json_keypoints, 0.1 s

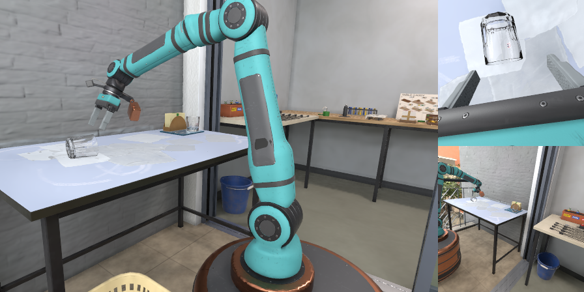R 769 94 869, 15 42 -89, 96 -28 2, 110. Base. Camera -153 742 1015, 49 -85 -20, -86 -50 4
{"arm": {"points": [751.4, 43.2, 976.0, 706.7, 112.1, 867.0, 831.2, 75.6, 870.2]}, "base": [0.0, 0.0, 0.000]}

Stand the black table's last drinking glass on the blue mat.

{"arm": {"points": [747.3, 77.3, 971.2, 703.4, 157.6, 870.0, 827.6, 119.8, 869.4]}, "base": [0.1, -0.1, 0.000]}
